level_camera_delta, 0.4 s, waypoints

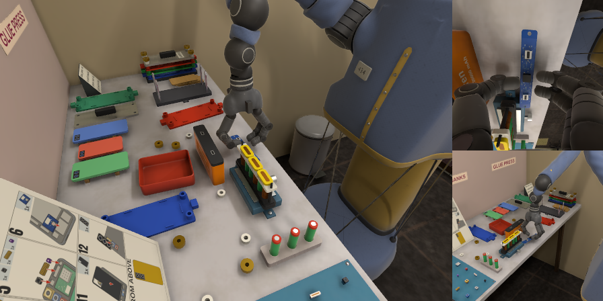R 44 503 600, 6 99 -14, 93 -1 36, 26, tips 0 -24 158, 15 24 160, -15 24 160. Camera 530, -2 66 75, 100 2 0

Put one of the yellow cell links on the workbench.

R502421482502500501501t500499500i500499500m500500500
